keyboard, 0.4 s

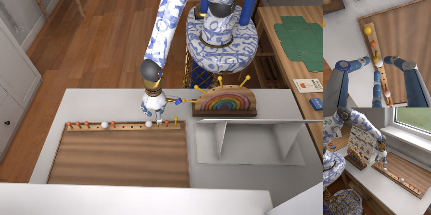R -54 721 491, -1 100 -1, -70 -1 -71, 38, tips 0 -27 146, 23 13 146, -24 14 146. Base. Camera 836, -4 81 59, 100 4 0

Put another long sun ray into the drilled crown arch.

> d1 f25 w1 x9 thumb 0 4 0 index -3 -3 0 middle 4 -2 0
